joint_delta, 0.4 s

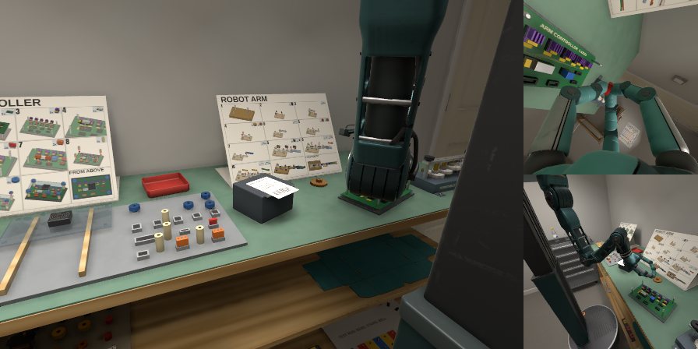R joints 54 10 119 11 -114 11, 378 -361 160, 53 -63 -57, 18 -58 80, 1, tips 0 -13 152, 6 4 150, -6 3 149. Torso joints 755. Base. Camera -167 290 365, 83 -43 -36, -45 -89 3

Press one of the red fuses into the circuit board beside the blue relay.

R573579381752499897512t500524486i480487483m521487483 B500500500
